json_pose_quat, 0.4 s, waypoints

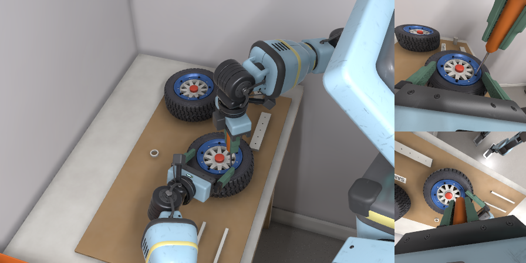R 493 -16 176, 1 1 -100, -85 53 0, 23. L 537 15 98, 10 -96 -27, -99 -10 0, 110. Base. Camera 43 627 1078, 45 -51 -74, -78 -63 -4
{"right": {"position": [0.493, -0.016, 0.176], "rotation": [0.005, -0.484, 0.875, 0.004], "gripper": 0.023}, "left": {"position": [0.537, 0.015, 0.098], "rotation": [0.405, 0.592, -0.534, 0.449], "gripper": 0.110}, "base": [0.000, 0.000, 0.000]}

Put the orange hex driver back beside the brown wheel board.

{"right": {"position": [0.495, -0.015, 0.183], "rotation": [0.004, -0.541, 0.841, 0.002], "gripper": 0.013}, "left": {"position": [0.537, 0.016, 0.102], "rotation": [0.404, 0.596, -0.534, 0.443]}}
